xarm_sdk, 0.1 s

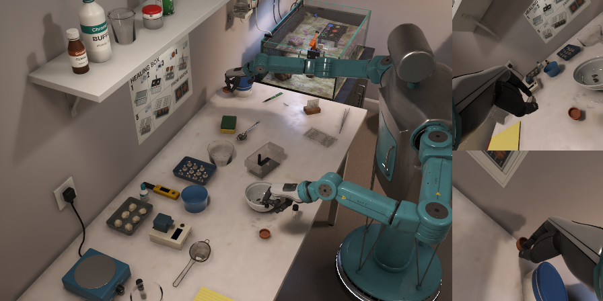R 715 -558 83, 21 -12 -97, 86 -45 24, 0, tips 14 37 125, 17 49 125, 6 44 66. L 599 324 197, 30 -11 -95, -89 33 -32, 9, tips 15 -30 124, 15 -64 125, 7 -44 74. Base. Camera 744 1374 1288, 0 -77 -63, -100 2 -2
right.set_servo_cartesian([715.2, -557.5, 82.7, 166.1, 0.2, 62.3])
right.set_gripper_position(0)
right.move_thumb(14.4, 36.9, 124.8)
right.move_index(16.9, 49.3, 124.9)
right.move_middle(6.1, 43.8, 66.4)
left.set_servo_cartesian([599.5, 324.1, 196.7, -161.3, 0.0, -110.1])
left.set_gripper_position(80)
left.move_thumb(15.3, -29.8, 124.2)
left.move_index(15.3, -63.7, 125.4)
left.move_middle(6.6, -44.0, 74.3)
base.move(0.0, 0.0, 0.0)

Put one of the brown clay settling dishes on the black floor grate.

right.set_servo_cartesian([714.8, -557.4, 102.2, 166.2, 0.2, 62.3])
right.move_thumb(17.4, 51.9, 119.8)
right.move_index(18.0, 42.3, 121.9)
right.move_middle(6.1, 43.7, 64.1)
left.set_servo_cartesian([599.5, 324.1, 196.6, -161.4, 0.0, -110.1])
left.set_gripper_position(78)
left.move_thumb(15.3, -29.6, 124.3)
left.move_index(15.3, -63.9, 125.3)
left.move_middle(6.5, -43.9, 74.2)
base.move(0.0, 0.2, 0.0)
